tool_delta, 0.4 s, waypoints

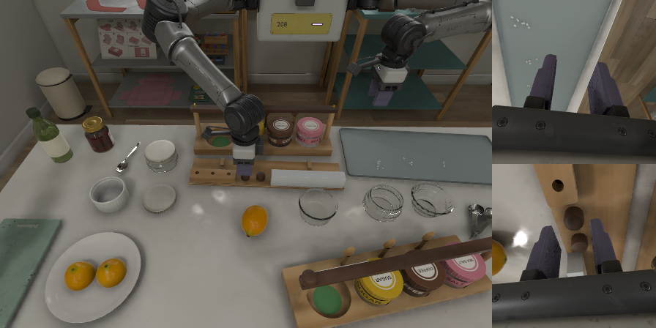R -6 584 531, 0 100 0, 6 0 100, 36. L 370 469 685, 0 100 0, 2 0 100, 38. Base. Camera 646, 0 74 68, 100 1 0

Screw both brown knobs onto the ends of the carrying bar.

R499500536 L500500500 B500500500
